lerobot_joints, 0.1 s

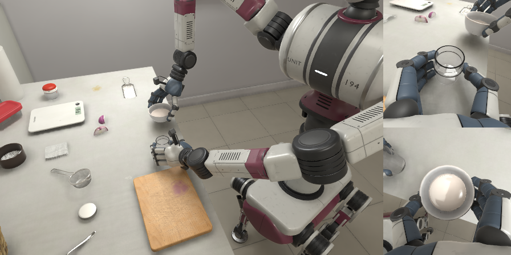R joints 152 39 -36 129 -47 29 85, 412 -483 66, 53 0 -85, 1 -100 0, 89, tips 0 -54 145, 23 53 147, 0 53 147, -23 43 147. L joints 82 -13 61 55 16 -18 -23, 514 -327 38, 0 -91 -41, -100 0 0, 51, tips 0 37 145, 23 -27 147, 0 -32 147, -23 -32 147. Torso joints 187. Camera 875 279 706, -49 -60 -64, -78 63 0
{"right_j1.pos": 151.6, "right_j2.pos": 39.3, "right_j3.pos": -36.4, "right_j4.pos": 128.9, "right_j5.pos": -47.3, "right_j6.pos": 29.3, "right_j7.pos": 84.8, "right_grip.pos": 71, "right_thumb_x.pos": 0.0, "right_thumb_y.pos": -53.9, "right_thumb_z.pos": 144.9, "right_index_x.pos": 23.0, "right_index_y.pos": 52.8, "right_index_z.pos": 146.6, "right_middle_x.pos": 0.0, "right_middle_y.pos": 53.1, "right_middle_z.pos": 146.7, "right_ring_x.pos": -23.0, "right_ring_y.pos": 43.4, "right_ring_z.pos": 146.7, "left_j1.pos": 82.4, "left_j2.pos": -13.0, "left_j3.pos": 60.6, "left_j4.pos": 55.0, "left_j5.pos": 16.3, "left_j6.pos": -17.7, "left_j7.pos": -22.6, "left_grip.pos": 41, "left_thumb_x.pos": 0.0, "left_thumb_y.pos": 36.9, "left_thumb_z.pos": 144.6, "left_index_x.pos": 23.0, "left_index_y.pos": -26.7, "left_index_z.pos": 146.6, "left_middle_x.pos": 0.0, "left_middle_y.pos": -32.0, "left_middle_z.pos": 146.7, "left_ring_x.pos": -23.0, "left_ring_y.pos": -32.0, "left_ring_z.pos": 146.6, "t1.pos": 187.4}

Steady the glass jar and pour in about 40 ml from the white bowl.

{"right_j1.pos": 157.2, "right_j2.pos": 36.3, "right_j3.pos": -36.8, "right_j4.pos": 130.9, "right_j5.pos": -50.8, "right_j6.pos": 23.4, "right_j7.pos": 86.3, "right_grip.pos": 59, "right_thumb_x.pos": 0.0, "right_thumb_y.pos": -36.9, "right_thumb_z.pos": 145.3, "right_index_x.pos": 23.0, "right_index_y.pos": 41.0, "right_index_z.pos": 146.8, "right_middle_x.pos": 0.0, "right_middle_y.pos": 41.3, "right_middle_z.pos": 146.9, "right_ring_x.pos": -23.0, "right_ring_y.pos": 31.1, "right_ring_z.pos": 145.8, "left_j1.pos": 82.3, "left_j2.pos": -13.0, "left_j3.pos": 60.6, "left_j4.pos": 55.0, "left_j5.pos": 16.3, "left_j6.pos": -17.7, "left_j7.pos": -22.6, "left_grip.pos": 29, "left_thumb_x.pos": 0.0, "left_thumb_y.pos": 19.8, "left_thumb_z.pos": 141.4, "left_index_x.pos": 23.0, "left_index_y.pos": -17.1, "left_index_z.pos": 144.4, "left_middle_x.pos": 0.0, "left_middle_y.pos": -23.7, "left_middle_z.pos": 144.7, "left_ring_x.pos": -23.0, "left_ring_y.pos": -22.3, "left_ring_z.pos": 145.3, "t1.pos": 187.4}
